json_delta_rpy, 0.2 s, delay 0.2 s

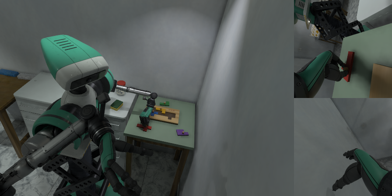R 405 -413 651, 97 -11 -23, -9 -99 8, 96, tips 15 -12 123, 21 106 124, 4 106 125, -13 107 122, -28 104 102. L 320 367 29, 31 -27 -91, 65 76 0, 1, tips 15 -36 125, 16 -60 125, 6 -43 72, -10 -40 64, -21 -39 58. Base. Camera 431 -705 1097, -9 79 -61, 98 18 8

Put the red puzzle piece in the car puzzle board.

{"left": {"position": {"x": 0.4, "y": 3.5, "z": 21.9}, "rotation": {"roll": 0.0, "pitch": 0.0, "yaw": 8.3}, "grip": 0.00, "middle": {"middle_x": 0.0, "middle_y": 0.0, "middle_z": -0.9}, "ring": {"ring_x": 0.1, "ring_y": 0.1, "ring_z": -1.4}, "little": {"little_x": -0.2, "little_y": 0.0, "little_z": -0.9}}}
